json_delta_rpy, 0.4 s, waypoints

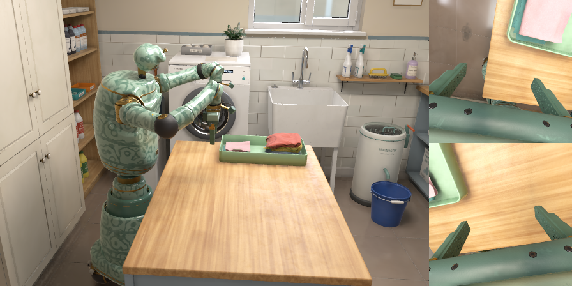R 466 -234 174, 1 5 -100, 0 -100 -5, 110. L 448 121 186, 1 -1 -100, -1 -100 1, 110. Base. Camera 584 -1883 778, -6 93 -36, 100 7 1

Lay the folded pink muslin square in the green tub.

{"right": {"position": {"x": -37.0, "y": 6.9, "z": 9.1}, "rotation": {"roll": -2.5, "pitch": 0.4, "yaw": 0.3}}, "left": {"position": {"x": -33.4, "y": 36.1, "z": 4.3}, "rotation": {"roll": 0.2, "pitch": 0.5, "yaw": 0.0}}, "base": {"forward": 0.0, "left": 0.1, "turn_left": 0.0}}
